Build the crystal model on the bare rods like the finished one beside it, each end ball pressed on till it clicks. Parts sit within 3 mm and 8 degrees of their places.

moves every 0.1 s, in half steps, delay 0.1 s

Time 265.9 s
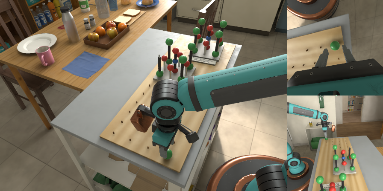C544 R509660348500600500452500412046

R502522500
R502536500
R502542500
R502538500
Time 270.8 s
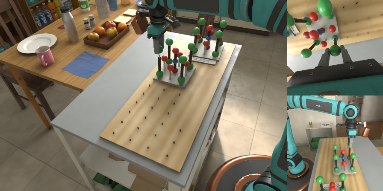C544 R508632454500600500452500412034

hold
hold
R502508498
R502518498
R502526500
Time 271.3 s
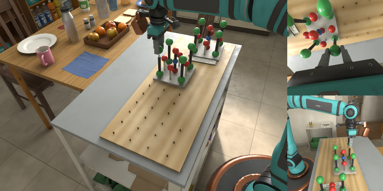C544 R508633453500600500452500412034

R500524500
R500516498
hold
hold
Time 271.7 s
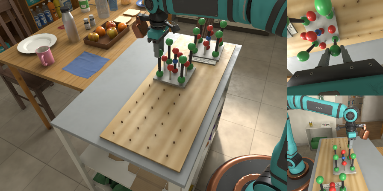C544 R508637454500600500452500412034

R502498498
hold
hold
R502498498500500500510
hold
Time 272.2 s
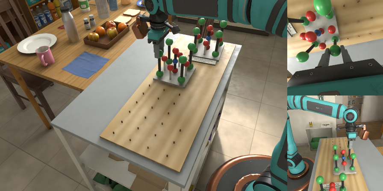C544 R508637454500600500452500412044

hold
R500496498
R500490498
R500480498
R500470496
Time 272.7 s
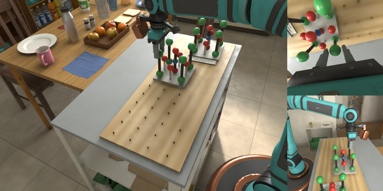C544 R508636454500600500452500412044

R502460496
R502460496
R502466498
R500478498
